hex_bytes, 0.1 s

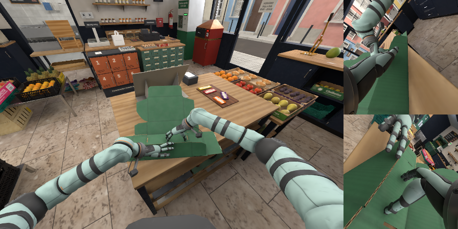R 28 544 387, -2 100 0, -100 -2 1, 81, tips 13 -10 103, 18 89 104, 3 90 105. L -63 533 275, 15 98 9, -86 18 -48, 27, tips 47 -87 63, 22 -120 81, 3 -134 76. Base. Camera 1418, 0 67 74, 100 -1 0

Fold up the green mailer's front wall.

8008008008008008000008008008008008008008008008007CF7F0848800800800A7C800800800800800800800802813800800800
